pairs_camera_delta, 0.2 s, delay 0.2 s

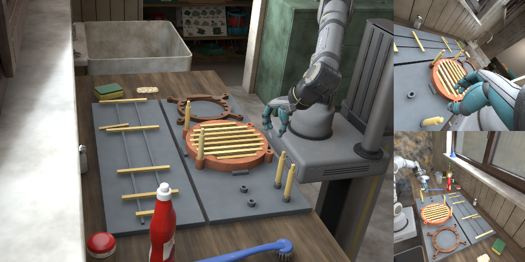R 203 -4 1175, -8 86 51, -54 -47 70, 30, tips 12 18 105, 20 61 105, 5 61 105. Base. Camera 779, 6 -86 -51

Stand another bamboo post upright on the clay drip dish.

position x=+32 y=+40 z=+11 rotation rx=+0.1 ry=-3.0 rz=-2.6 grip=+1 thumb thumb_x=+0 thumb_y=+0 thumb_z=+0 index index_x=+0 index_y=+0 index_z=+0 middle middle_x=+0 middle_y=+0 middle_z=+0 | base forward=+0 left=+0 turn_left=+0.0
